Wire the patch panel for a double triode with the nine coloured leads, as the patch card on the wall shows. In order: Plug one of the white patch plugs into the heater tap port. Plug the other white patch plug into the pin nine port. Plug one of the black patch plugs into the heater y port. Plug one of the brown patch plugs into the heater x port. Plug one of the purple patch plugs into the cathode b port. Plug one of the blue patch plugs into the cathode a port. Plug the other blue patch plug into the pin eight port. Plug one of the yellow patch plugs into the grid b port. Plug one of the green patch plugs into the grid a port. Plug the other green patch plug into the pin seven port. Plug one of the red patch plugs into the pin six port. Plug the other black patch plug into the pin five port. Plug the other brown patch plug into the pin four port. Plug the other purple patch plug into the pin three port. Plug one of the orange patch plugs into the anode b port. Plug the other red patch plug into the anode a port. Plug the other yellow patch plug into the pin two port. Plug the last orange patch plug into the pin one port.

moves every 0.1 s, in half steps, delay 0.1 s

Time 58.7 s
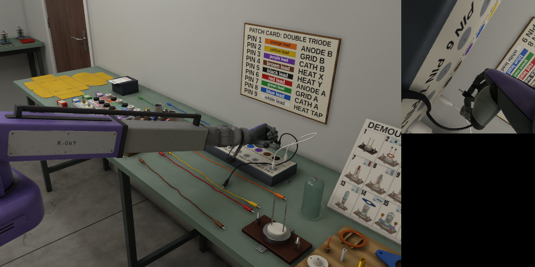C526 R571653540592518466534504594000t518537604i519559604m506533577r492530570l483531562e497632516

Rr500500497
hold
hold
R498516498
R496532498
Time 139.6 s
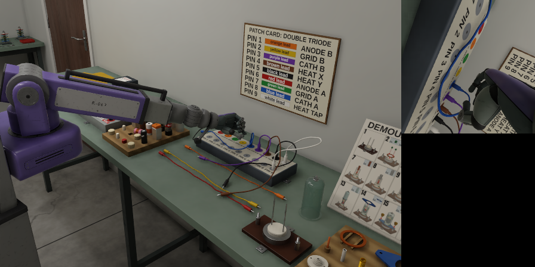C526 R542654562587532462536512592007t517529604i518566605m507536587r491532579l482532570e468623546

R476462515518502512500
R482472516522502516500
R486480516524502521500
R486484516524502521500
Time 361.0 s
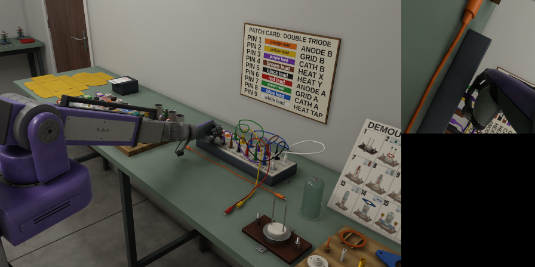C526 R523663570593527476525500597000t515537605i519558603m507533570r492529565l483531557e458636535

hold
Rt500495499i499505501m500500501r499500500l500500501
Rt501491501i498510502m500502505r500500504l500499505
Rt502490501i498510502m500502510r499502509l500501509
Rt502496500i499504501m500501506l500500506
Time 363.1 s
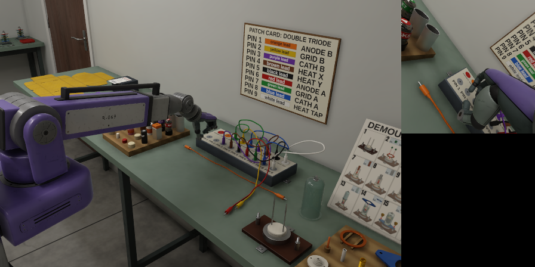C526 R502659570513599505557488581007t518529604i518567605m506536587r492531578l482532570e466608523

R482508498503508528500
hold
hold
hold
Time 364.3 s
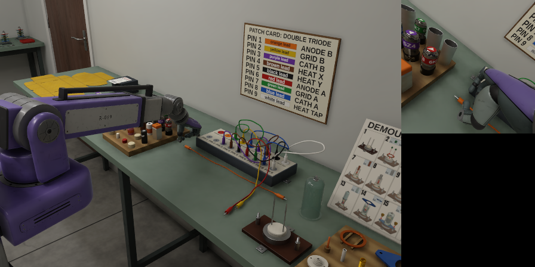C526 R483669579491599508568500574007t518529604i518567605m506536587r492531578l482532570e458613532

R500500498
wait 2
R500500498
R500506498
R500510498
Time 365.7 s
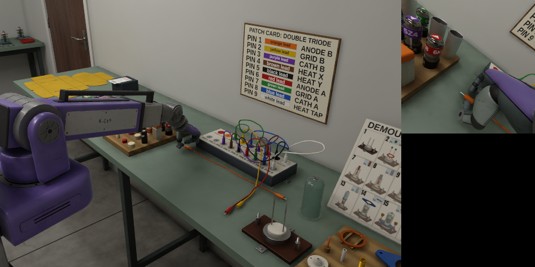C526 R483675580491599508567500574007t518529604i518567605m506536587r492531578l482532570e458619532

R500510498
R500510498
R500510498
R500506498
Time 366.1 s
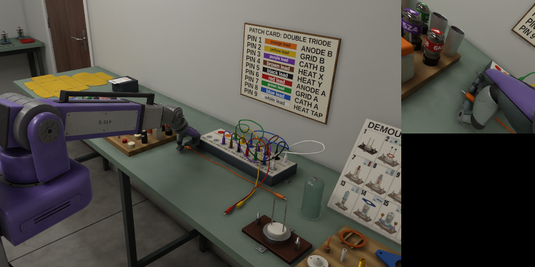C526 R483678580491599508567500574007t518529604i518567605m506536587r492531578l482532570e458621532

R500502498
hold
hold
R496498484500490500500
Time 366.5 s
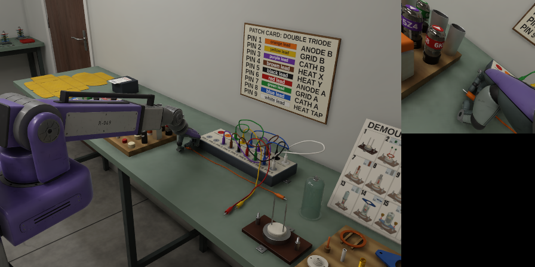C526 R483679580491599508567500574007t518529604i518567605m506536587r492531578l482532570e458622532

R495496474500482500500
R497498476498486502500i500499500
R498500490
R500500498498500502500
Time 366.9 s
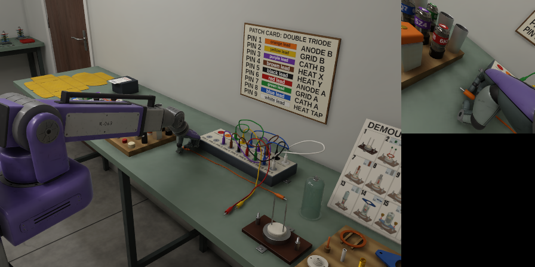C526 R482678576490599507561501579007t518529604i518566605m506536587r492531578l482532570e459621529

hold
R500500498
Ri500501500
hold
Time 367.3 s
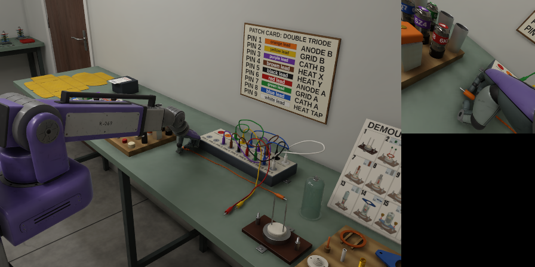C526 R482679576489599506561502579007t518529604i518566605m506536587r492531578l482532570e459621529

hold
R500502498t500501500i500499500
R500506498t500504499i500496499m500499497r500499497l501500499
Rt500506498i501494498m500498496r500499496l502499496
Rm500498496r500499496
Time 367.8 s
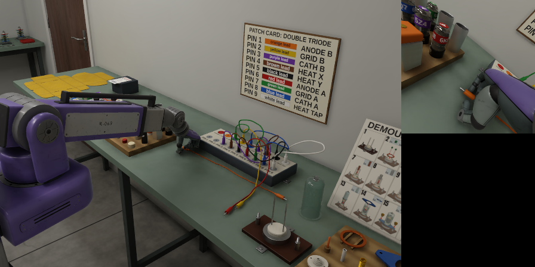C526 R482679576489599506561501579005t518530604i518565604m506536586r492531578l482532570e459621529

Rt500504499i500496499m500498496r500499496l502499496
Rt500503500i500497500m500498496r500499496l501499496
Rt500503500i500497500m500499496r500499496l501499496
Rt500504499i500497499m500499496r500499496l501499496
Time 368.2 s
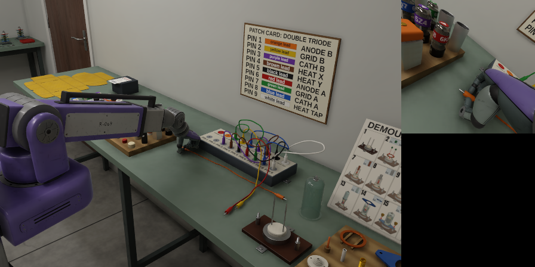C526 R482679576489599506561502579000t518536602i519560602m507533581r492530574l484530564e459622529

R500500498t500504499i500496499m500499496r500499496l501500497
R500498498t501505499i501496499m500499496r500499496
R500494500i501495499m500499496r500499496l500501498
R500490500i501495498m500499496r500499496
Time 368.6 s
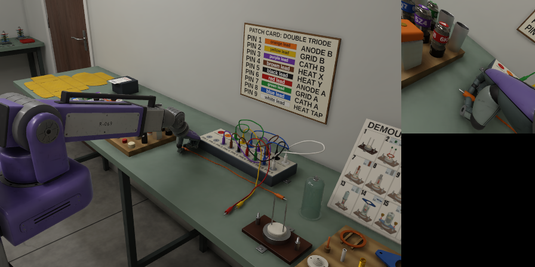C526 R482679576489599506561502579000t518537603i519559603m507532576r492529569l484530560e459622529

R500482498t500505498i501494497r500500496l500501499
R500476498t500504498i500496498m500500498l500501499
R500472498m500501499
R500472498r499501498l500500501
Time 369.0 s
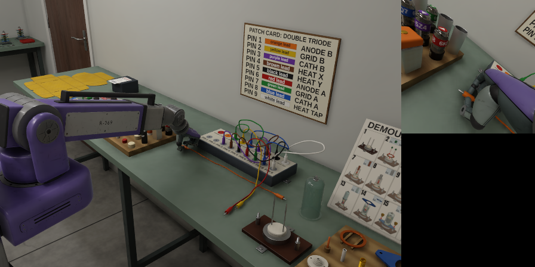C526 R482676576489599506561502579000t518537603i519559604m507531572r492528566l483531558e459619529

R500474498
R500480498
hold
R500496498
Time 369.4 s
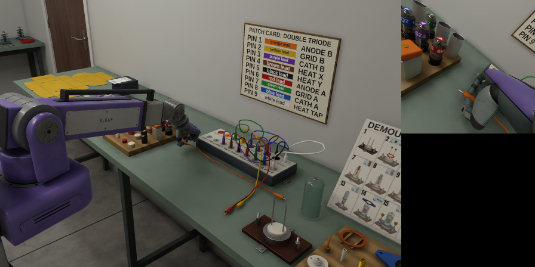C526 R482671576489599506561502579000t518537603i519559604m507532572r492529565l483531558e459615529

hold
hold
R500484498
R500466496500498500500
R498444490500496502500
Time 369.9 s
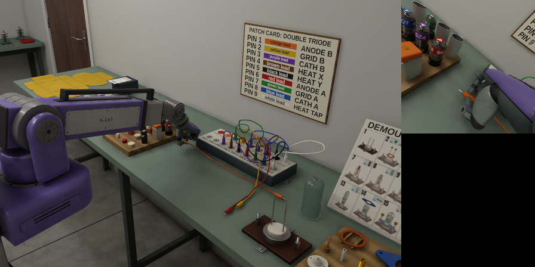C526 R482670576489599506561502579000t518537603i519559604m507532572r492529565l483531558e459614529

R496428484502494504500
R495420476504492506500
R495418474504490508500t501505498
R493418472504488510500i501495497r500500498
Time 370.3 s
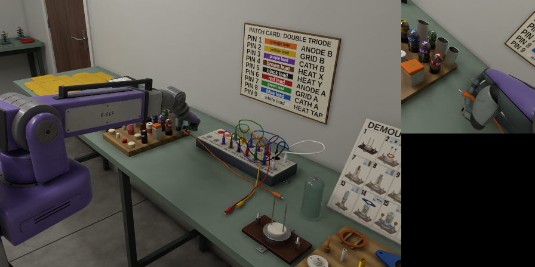C526 R481657573487599507558502581000t518537603i519559604m507532572r492529565l483531558e460603525

R493416470506488510500t501506497m500500499l501500500
R493418468506488510500
R493418468506488510500r500500498
R493418466504486510500m500500499
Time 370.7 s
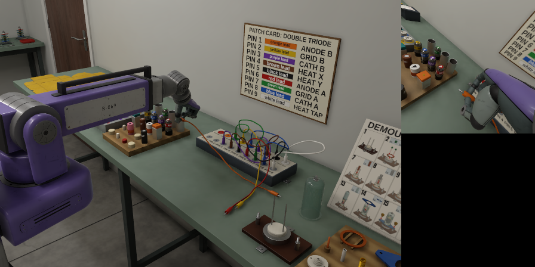C526 R479641568480598509551503586000t518537604i519559604m507532571r492529565l483531557e462591518

R491420466504486510500
R491420466506486510500
R491418464506486512500
R493420464504486512500
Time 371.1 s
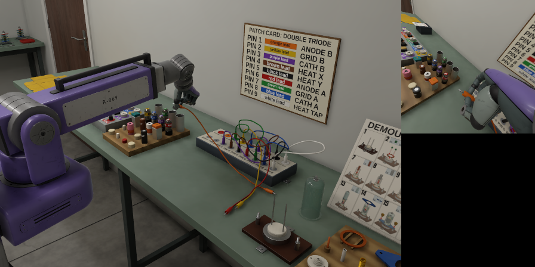C526 R477624561473596510543503590000t518537603i519559604m507532570r492529565l483531557e465578511

R493420464504486510500
R491420464506488510500
R491420462506488510500
R491422464504488512500
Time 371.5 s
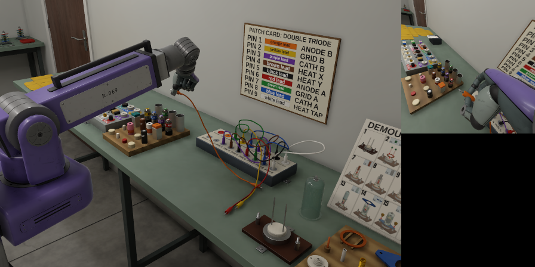C526 R475608554465593510534502594000t518537603i519559604m507532570r492529565l483531557e468567505

R491422464504486512500
R491422464504486510500
R491420462504488510500
R491422462504490510500
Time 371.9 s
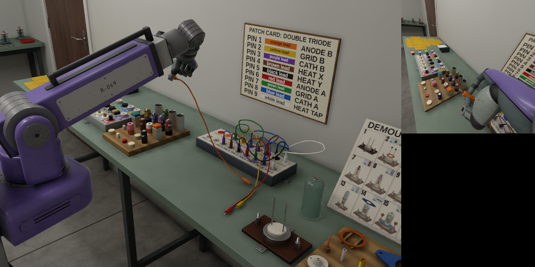C526 R473592547458590510525501597000t518537603i519559604m507532570r492529565l483531557e471555499

R491422462504490508500
R493430466502492506500
R495442472502494506500
R496464484
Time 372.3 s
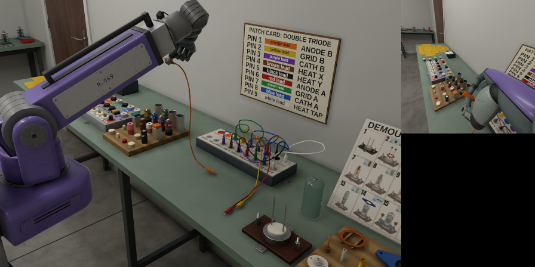C526 R471576539454588509519500598000t518537603i519559604m507532570r492529565l483531557e473544494

hold
Rt501505497i501496498r500500498
Rt500503498i500498499m500500501
R500500498t500502499m500501504r500501501l501500503
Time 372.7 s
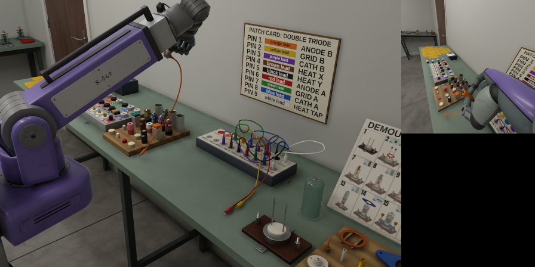C526 R470572537452587509518500598000t518537603i519559604m507532570r492529565l483531557e474541492

Rm500501505r499501502l500500505
Rm500501505r499501503
R500500498m500501504l500500504
hold
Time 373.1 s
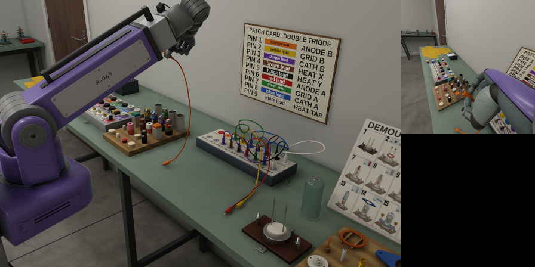C526 R470572537452587509518500598000t518537604i519559604m507533575r492529568l483531560e474541492

hold
hold
hold
hold
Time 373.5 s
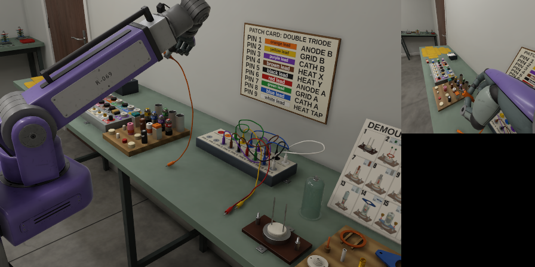C526 R470572537452587509518500598000t518537604i519559604m507534577r492530569l483531561e474541492

R520508498498502502500m500500501r500500499l501500502
R542516497496504506500
R566526495494508510500
R580532496494510510500
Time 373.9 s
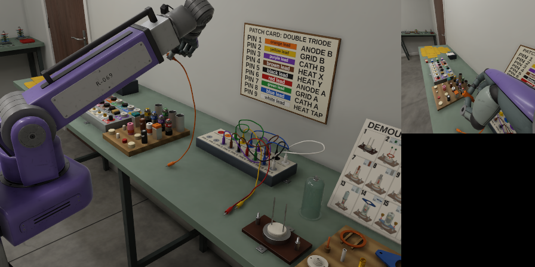C526 R474574537450586508519502598000t518537604i519559604m507533578r492530570l483531562e478542493

R586536496494510510500t501504498r500500499
R586536498494510510500m500500498r500500498l501501500
R584540500494508512500t501505497i501496498m500500497r500500496l501500499
R582546504494508512500m500499496r500499496l501500498
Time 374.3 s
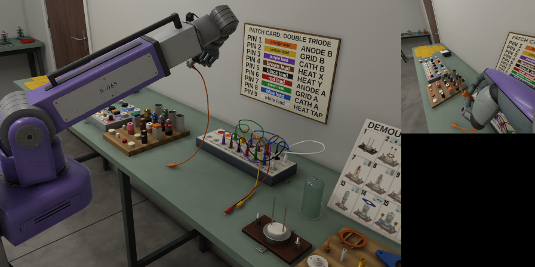C526 R491581537444582508525508597000t518537603i519559604m507533577r492530570l483531562e494548494

R578554510494506512500t501505497i501495498m500499496r500499496l500500497
R570558514494504510500t501506497m500499496r500500496
R558564519498502502500i501495497r500500496
R545570527502500490500m500500498l501500499
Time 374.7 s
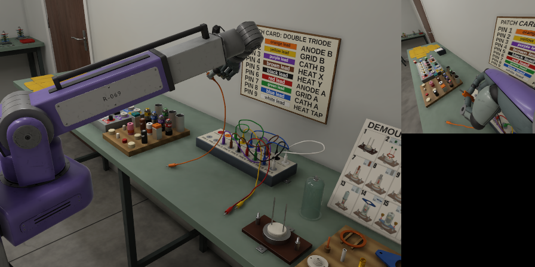C526 R506591539437577507528514595000t518537603i519559604m507533573r492529566l483531558e511557497

R525574535504494480500
R509574538507488472500
R493570540509486458500
R483564540509490446500
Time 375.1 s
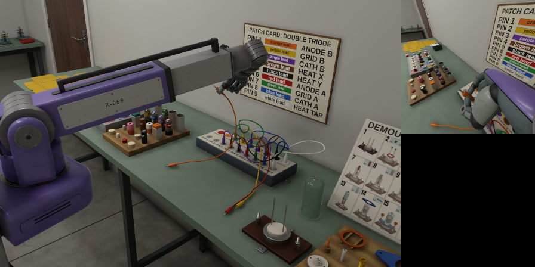C526 R513607546445583506525509596000t518537603i519558603m507533571r492529564l483531557e514568503

R477554535509498440500
R479546532511506438500
R485538528509510436500
R489536526507512436500
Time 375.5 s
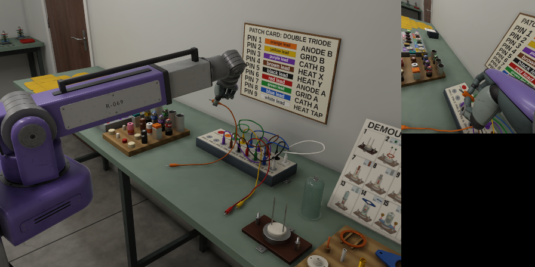C526 R511620554480597511522494597000t518538603i519558603m507533571r492529564l483531557e497575507

R491532528503514436500
R493532528501514436500
R495532530497512436500
R497532530493512436500
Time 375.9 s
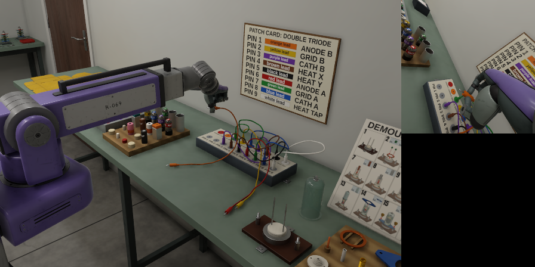C526 R511627560524596513525481595000t518538603i519558603m507533571r492529564l483531557e477584509

R499530532489512438500
R499528532487510442500
R503526532485508448500
R505526530483506450500
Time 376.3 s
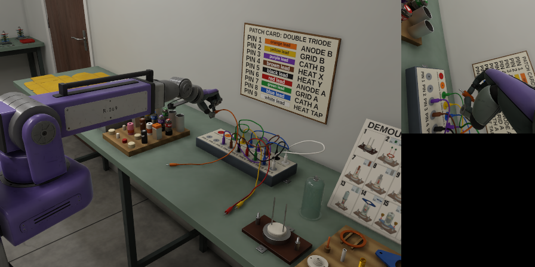C526 R513633566562578504523477595000t518538603i519558603m507533571r492529564l483531557e462596517

R511526532481506452500
R519528536475506449500i500496498m500500499r499500498
R529530545469508447500t500504497i500498499
R539534553465510445500m500500502r499501500l501500502
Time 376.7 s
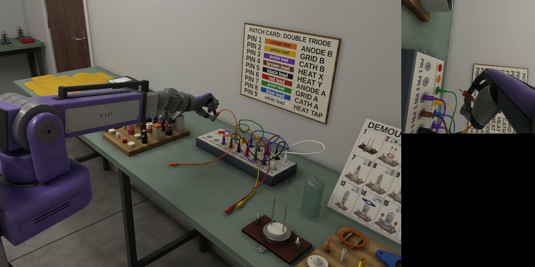C526 R516639572584553492520483596000t518538603i519558603m507533571r492529564l483531557e456609528

R545538557467510451500t500503498m500500503r500501501l501500503
R549544557475508467500m500500505r500501502l501500504
R545548551484506482500i500497499m500501504r500500502l500500504
R535544535492504494500m500501504r499500502l500501504
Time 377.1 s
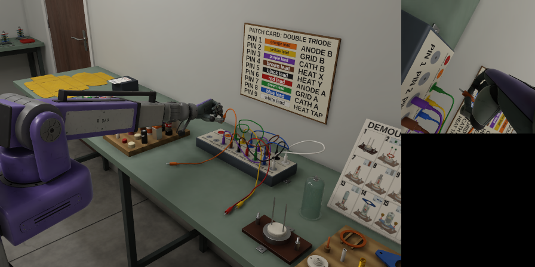C526 R525646583595521478523497597000t518537603i519559604m507532573r492529566l483531559e459625546

R522534516496502500500
R510518504
Rl501500502
hold
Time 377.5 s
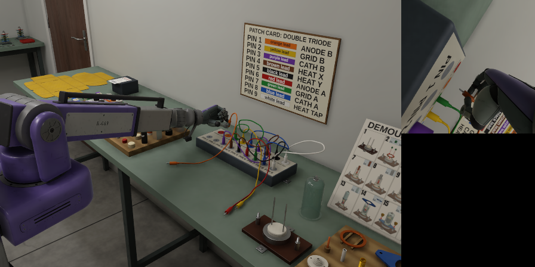C526 R530653588595517475525500597000t518537603i519559604m507533577r492530569l482531562e463632553

Rm500500501
hold
hold
R500496498
